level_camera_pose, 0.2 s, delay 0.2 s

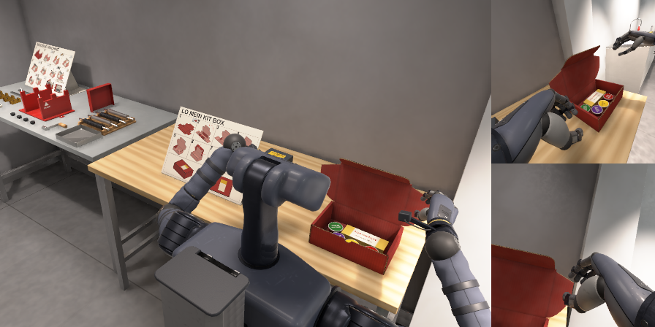R 518 645 903, 2 59 81, 53 -69 49, 29, tips 15 25 124, 21 68 126, 4 68 126, -12 69 122, -28 70 109. L 150 705 1078, 39 85 -35, -87 22 -43, 27, tips 15 -26 124, 21 -68 125, 4 -68 125, -12 -68 122, -28 -70 109. Base. Camera 1696, 1 50 87, 100 -2 0
R630661476502559581553431549029t500500500i500500500m500500500r500500500l500500500 L538676519539585465413522457027t500500500i500500500m500500500r500500500l500500500 B500500500

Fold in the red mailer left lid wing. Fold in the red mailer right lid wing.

R638665473475560576562450560021t500504499i500497499m500499499 L546675529555571456423522440021t500498500i500502500m500502500
